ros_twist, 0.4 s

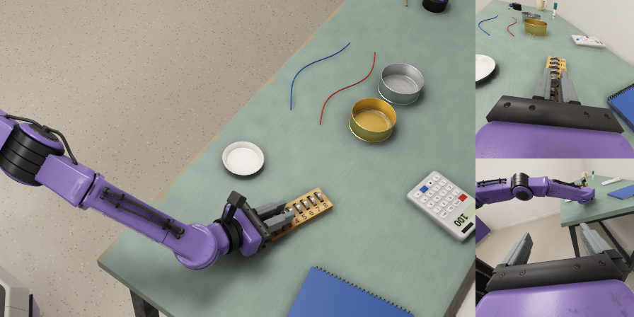R 508 -58 150, -9 99 -11, 99 8 -12, 94. L 721 541 33, 36 90 -24, 93 -37 0, 19. Camera 995 -80 1135, -31 50 -81, 81 58 4

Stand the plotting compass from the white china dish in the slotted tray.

right_twist: {linear: {x: 0.000, y: 0.000, z: 0.000}, angular: {x: 0.00, y: 0.00, z: 0.00}}
right_gripper: {position: 0.094}
left_twist: {linear: {x: -0.001, y: -0.002, z: -0.003}, angular: {x: 0.01, y: 0.00, z: 0.00}}
left_gripper: {position: 0.035}
